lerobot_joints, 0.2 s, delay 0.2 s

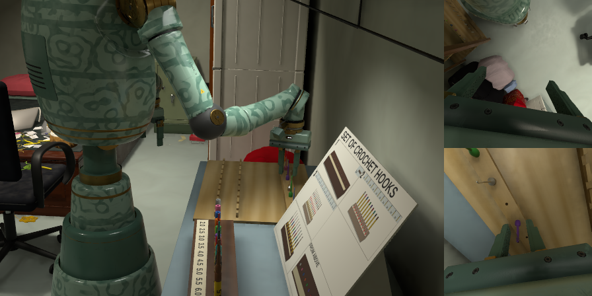R joints 13 26 -1 90 69 -123 11, 405 -384 57, 0 1 -100, -55 84 1, 30. L joints -7 3 -8 110 46 -125 53, 300 211 20, 0 0 -100, 0 100 0, 110. Torso joints 437. Base. Camera -597 -1326 566, 59 74 -31, 78 -62 2
{"right_j1.pos": 13.0, "right_j2.pos": 26.0, "right_j3.pos": -1.3, "right_j4.pos": 89.7, "right_j5.pos": 69.2, "right_j6.pos": -123.0, "right_j7.pos": 10.5, "right_grip.pos": 27, "left_j1.pos": -6.7, "left_j2.pos": 3.3, "left_j3.pos": -8.4, "left_j4.pos": 110.5, "left_j5.pos": 45.6, "left_j6.pos": -124.9, "left_j7.pos": 52.9, "left_grip.pos": 100, "t1.pos": 436.9, "forward.pos": 0.0, "left.pos": 0.0, "turn_left.pos": 0.0}

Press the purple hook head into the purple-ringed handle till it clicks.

{"right_j1.pos": 13.0, "right_j2.pos": 26.0, "right_j3.pos": -1.3, "right_j4.pos": 89.7, "right_j5.pos": 69.2, "right_j6.pos": -122.8, "right_j7.pos": 10.4, "right_grip.pos": 0, "left_j1.pos": -6.7, "left_j2.pos": 3.3, "left_j3.pos": -8.4, "left_j4.pos": 110.5, "left_j5.pos": 45.6, "left_j6.pos": -124.9, "left_j7.pos": 52.9, "left_grip.pos": 100, "t1.pos": 436.9, "forward.pos": 0.0, "left.pos": 0.1, "turn_left.pos": 0.0}
